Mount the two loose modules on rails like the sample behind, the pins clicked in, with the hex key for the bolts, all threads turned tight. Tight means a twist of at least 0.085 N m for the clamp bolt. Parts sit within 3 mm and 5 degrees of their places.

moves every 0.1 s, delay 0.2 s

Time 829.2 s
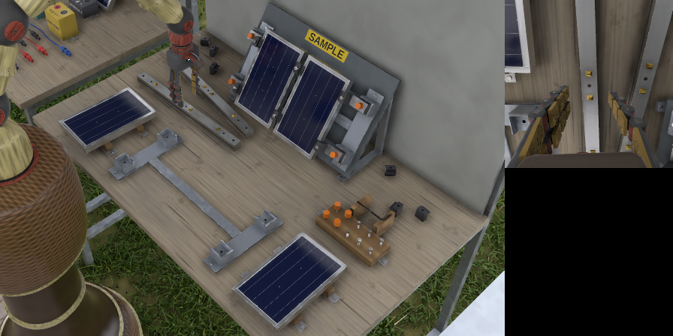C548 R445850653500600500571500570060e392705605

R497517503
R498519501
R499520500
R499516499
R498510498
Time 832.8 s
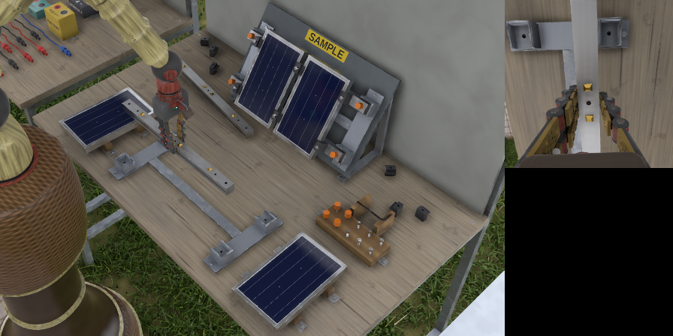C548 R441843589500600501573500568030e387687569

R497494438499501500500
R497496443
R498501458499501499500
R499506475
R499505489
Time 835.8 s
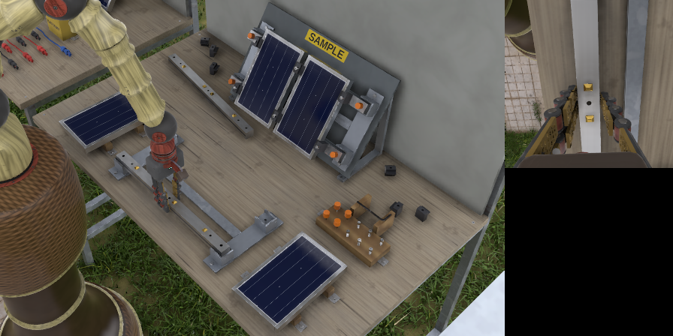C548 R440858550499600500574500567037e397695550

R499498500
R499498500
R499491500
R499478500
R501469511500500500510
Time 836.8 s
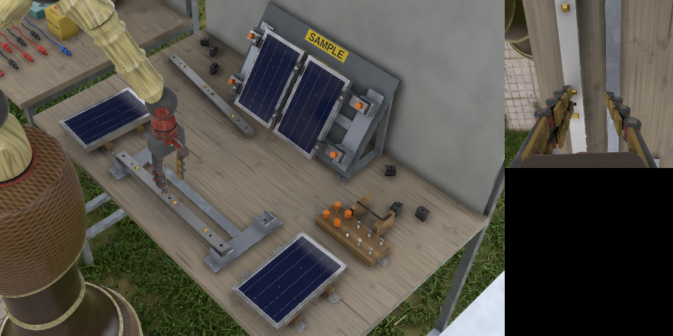C548 R442846562500600499575500567053e389687556

R510499563501502500500
R510499563
R510499563502502500500
R511499564
R511499564501502500500
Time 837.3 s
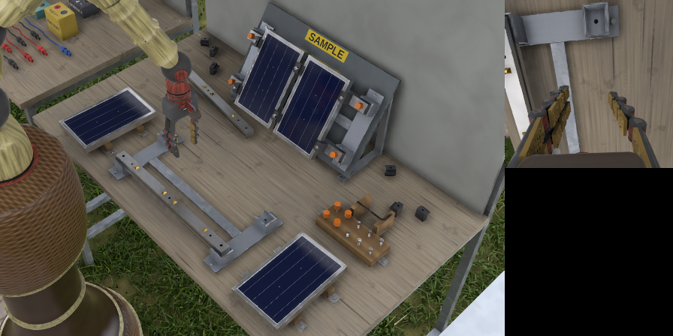C548 R448845596500600498577501564060e391692574

R510499564
R510499564501502499500
R510499563
R510499563502502500500
R511500563502502500500
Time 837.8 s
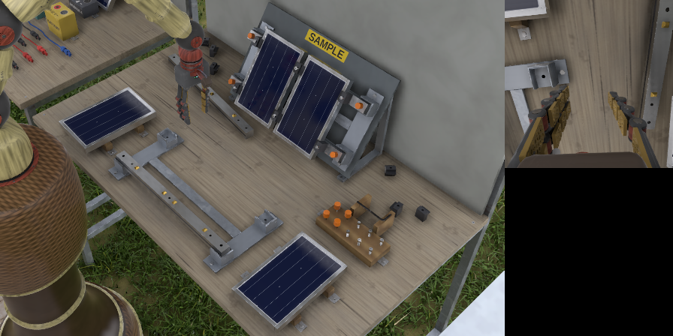C548 R454845631500600499579501561060e395700592

R511500563501502499500
R510500562
R507504550501501500500
R504512530
R502513513
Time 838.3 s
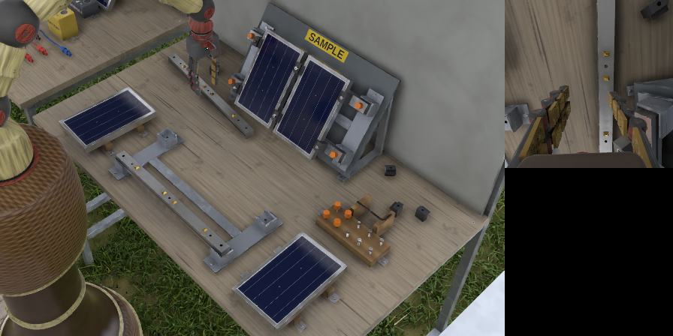C548 R460846665500600499581501558060e398713609

R500506504
R499499500
hold
hold
R498505501
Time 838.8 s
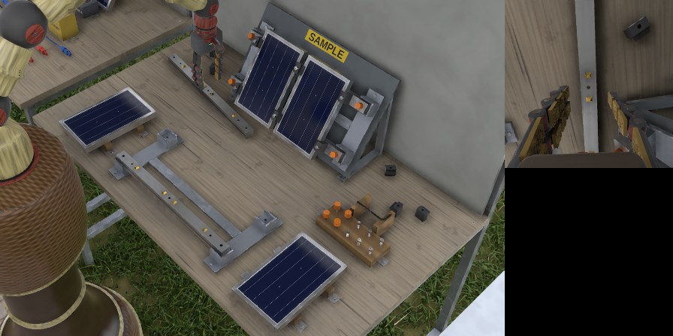C548 R462850674500600500582501558060e400719615

R498512501
R497517501500501500500
R497518501
R497518501
R498519499
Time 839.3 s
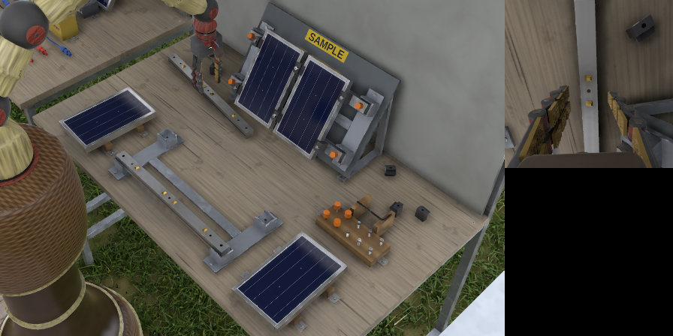C548 R461854674499600500582501557060e401723616

R499515499
R499509499
R499503500
hold
hold
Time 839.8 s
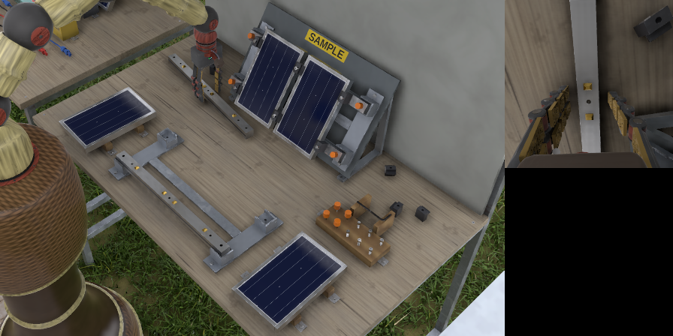C548 R461864675499600500582501557060e403728618

R499497499500500499460
R499498499500500499460
R498498499500500500460
hold
hold
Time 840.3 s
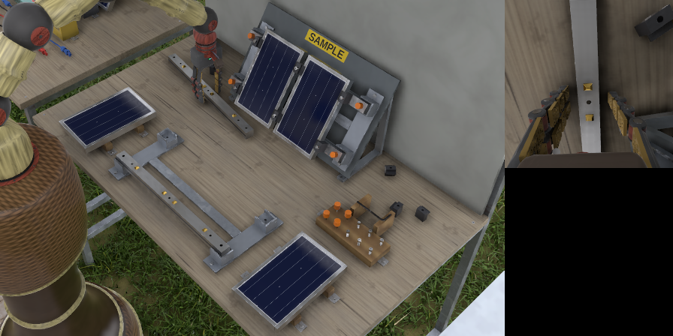C548 R461865675500600500582500557060e402728618

R499498500500500500460
R499498500500500500460
R499498499500500500461
hold
hold
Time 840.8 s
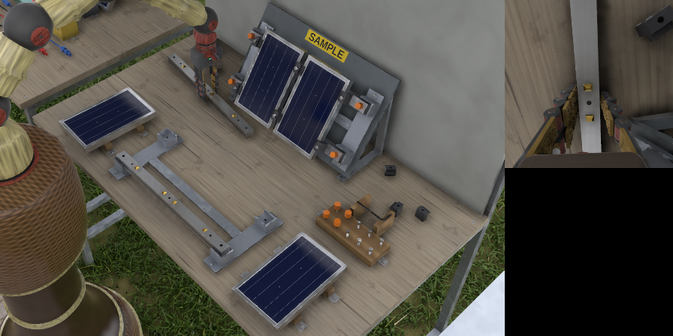C548 R461865675500600500582500557030e402729618

hold
hold
hold
hold
R499486500
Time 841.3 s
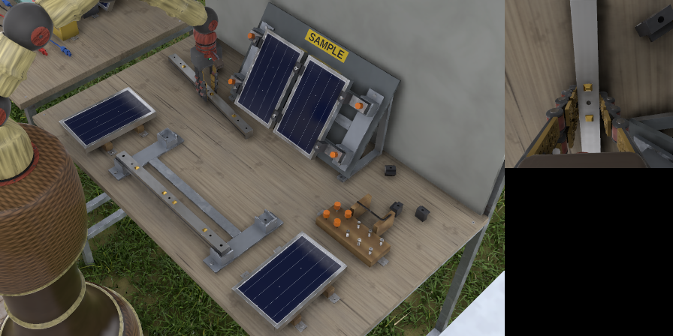C548 R461865675500600500582500557030e402728618

R499472499
R500454493
R500447483500499500500
R502458466
R505475449500498499500
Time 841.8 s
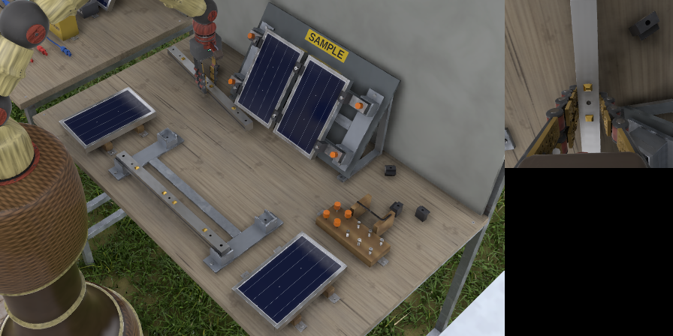C548 R461853672500600500582500557030e400721615

R504490440500498500500
R505493440499498500500
R505496440499498500500
R504496440499498500500
R503495439499498500500
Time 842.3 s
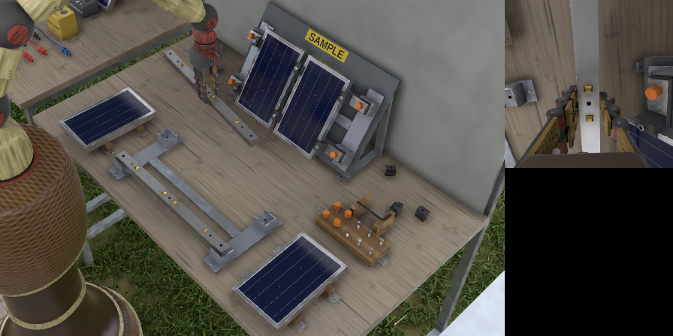C548 R464844644500600501580499560030e399706599

R504495439499498500500
R504496439499498500500
R504496440499498500500
R504495440
R504495440499499500500
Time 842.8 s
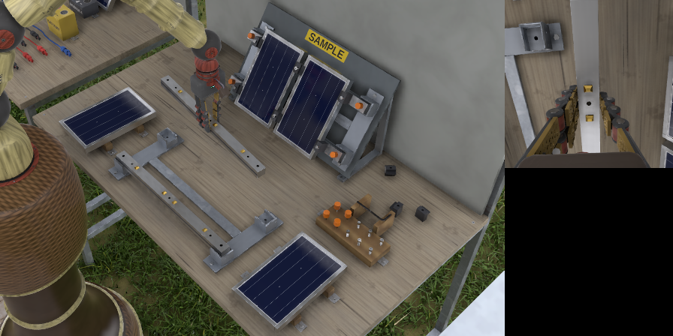C548 R466843611500600500577500564030e400699582

R504496441499498500500
R504497446500498500500
R503502461
R501507477499499500500
R499505491
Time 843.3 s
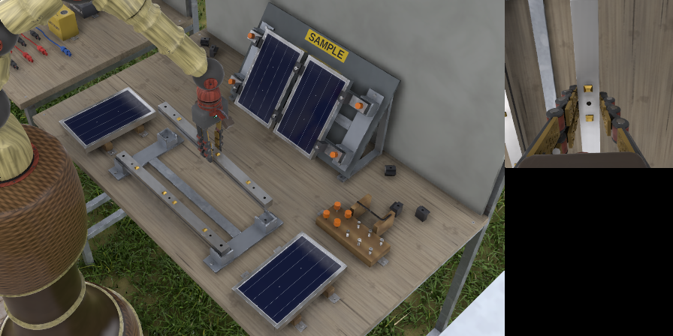C548 R469843580500600501575499567030e401696566

R499500498
hold
hold
hold
hold
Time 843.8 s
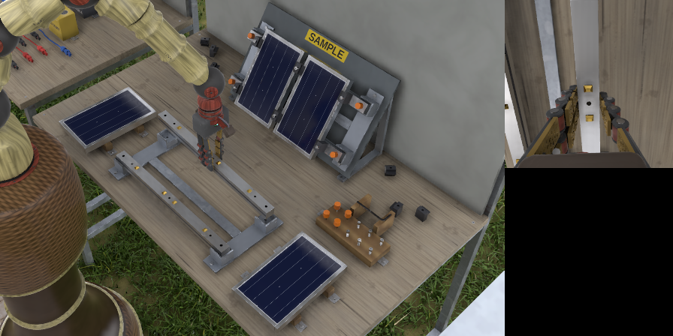C548 R470845577500600500574500567030e402697563

R498503501500501499500
R497509501
R496513500
R498512500
R499510500
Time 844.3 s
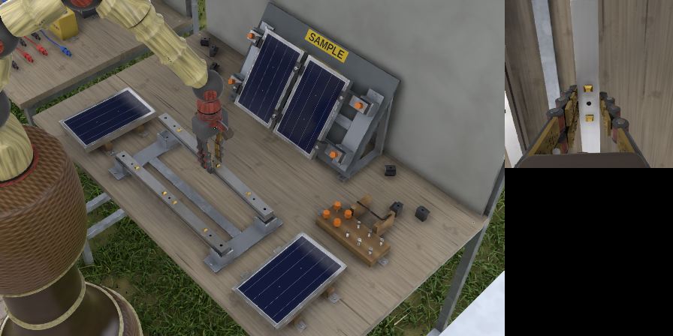C548 R469849577500600500575500567030e403698564

R498509500
R498507500
R499506500502500501500
R499507500
R499507500
